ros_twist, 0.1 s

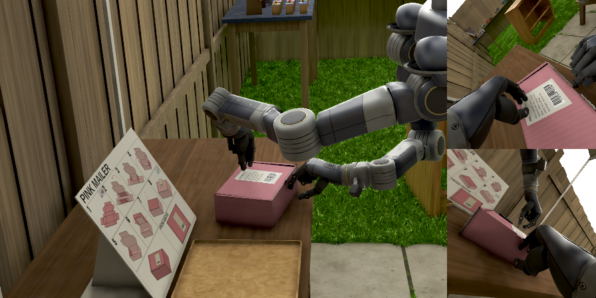R 392 -27 829, 68 -19 -71, 68 -19 71, 10, tips 15 29 125, 15 65 126, 6 44 74, -10 40 66, -21 39 60. L 532 -65 894, -1 -2 -100, 23 97 -2, 12, tips 15 -33 124, 24 -60 126, 6 -60 126, -10 -40 66, -21 -39 59. Base. Camera 303 1637 1595, 16 -92 -36, -99 -14 -7

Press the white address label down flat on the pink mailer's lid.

right_twist: {linear: {x: 0.000, y: 0.000, z: 0.000}, angular: {x: 0.00, y: 0.00, z: 0.00}}
right_gripper: {position: 0.010}
right_thumb: {thumb_x: 0.000, thumb_y: 0.000, thumb_z: 0.000}
right_index: {index_x: 0.000, index_y: 0.000, index_z: 0.000}
right_middle: {middle_x: 0.000, middle_y: 0.000, middle_z: 0.000}
right_ring: {ring_x: 0.000, ring_y: 0.000, ring_z: 0.000}
right_little: {little_x: 0.000, little_y: 0.000, little_z: 0.000}
left_twist: {linear: {x: 0.029, y: 0.026, z: -0.042}, angular: {x: 0.00, y: 0.00, z: 0.00}}
left_gripper: {position: 0.012}
left_thumb: {thumb_x: 0.000, thumb_y: 0.000, thumb_z: 0.000}
left_index: {index_x: 0.000, index_y: 0.000, index_z: 0.000}
left_middle: {middle_x: 0.000, middle_y: 0.000, middle_z: 0.000}
left_ring: {ring_x: 0.000, ring_y: 0.000, ring_z: 0.000}
left_little: {little_x: 0.000, little_y: 0.000, little_z: 0.000}
cmd_vel: {linear: {x: 0.000, y: 0.000}, angular: {z: 0.00}}
